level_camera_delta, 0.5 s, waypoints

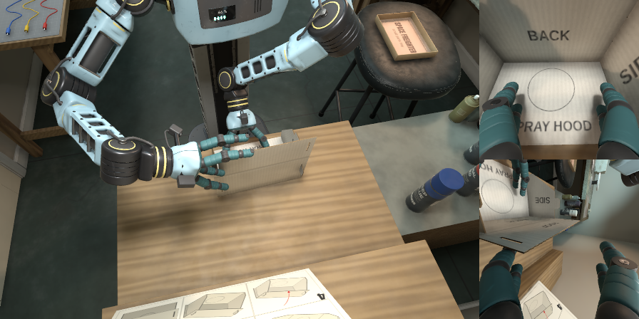R -22 565 296, 88 42 19, 40 -90 15, 112, tips 19 -66 131, 19 66 131, -19 66 131, -19 -66 131. L 12 774 435, 17 64 -75, -98 0 -22, 112, tips 19 66 131, 19 -66 131, -19 -66 132, -19 67 130. Base. Camera 801, -1 88 48, 100 1 0

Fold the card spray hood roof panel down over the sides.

R494466545480492494500t500500500i500500500m500499500r500501500 L500505500500501500500i500500500m500505501r500500501 B500500500
